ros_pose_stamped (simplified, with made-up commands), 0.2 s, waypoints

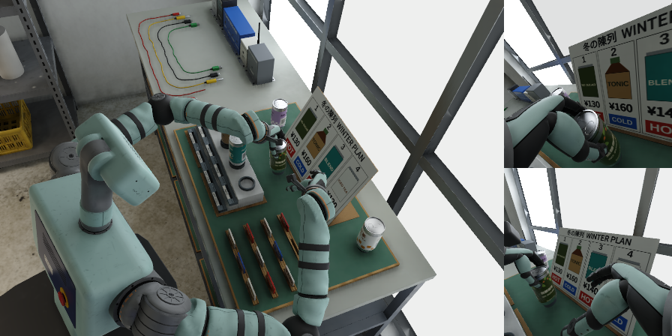R 618 -112 176, 0 71 -70, 100 0 0, 76, tips 13 -5 104, 18 84 105, 4 83 106. L 664 40 139, 19 -28 -94, -83 -55 0, 48, tips 14 -12 104, 17 -75 107, 3 -71 105. Base. Camera 54 -563 1089, 41 48 -78, 80 -60 4
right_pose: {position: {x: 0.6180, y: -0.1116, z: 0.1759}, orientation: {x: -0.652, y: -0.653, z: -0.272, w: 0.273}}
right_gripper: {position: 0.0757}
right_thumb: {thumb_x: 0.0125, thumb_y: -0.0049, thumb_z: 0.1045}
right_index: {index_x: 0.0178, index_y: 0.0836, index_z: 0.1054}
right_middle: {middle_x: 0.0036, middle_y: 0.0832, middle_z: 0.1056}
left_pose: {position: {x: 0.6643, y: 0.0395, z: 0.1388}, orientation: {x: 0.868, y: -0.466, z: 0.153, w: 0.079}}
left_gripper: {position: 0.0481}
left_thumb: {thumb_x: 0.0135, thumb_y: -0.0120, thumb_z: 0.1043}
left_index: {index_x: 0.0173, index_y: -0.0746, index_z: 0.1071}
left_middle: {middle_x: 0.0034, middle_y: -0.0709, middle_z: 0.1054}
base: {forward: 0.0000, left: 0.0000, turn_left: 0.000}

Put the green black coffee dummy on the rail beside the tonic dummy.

right_pose: {position: {x: 0.6181, y: -0.1112, z: 0.1759}, orientation: {x: -0.652, y: -0.653, z: -0.272, w: 0.272}}
right_gripper: {position: 0.0758}
right_thumb: {thumb_x: 0.0124, thumb_y: -0.0046, thumb_z: 0.1043}
right_index: {index_x: 0.0179, index_y: 0.0835, index_z: 0.1054}
right_middle: {middle_x: 0.0037, middle_y: 0.0834, middle_z: 0.1055}
left_pose: {position: {x: 0.6672, y: 0.0619, z: 0.1462}, orientation: {x: 0.827, y: -0.534, z: 0.148, w: 0.095}}
left_gripper: {position: 0.0331}
left_thumb: {thumb_x: 0.0119, thumb_y: -0.0239, thumb_z: 0.1023}
left_middle: {middle_x: 0.0037, middle_y: -0.0599, middle_z: 0.1038}
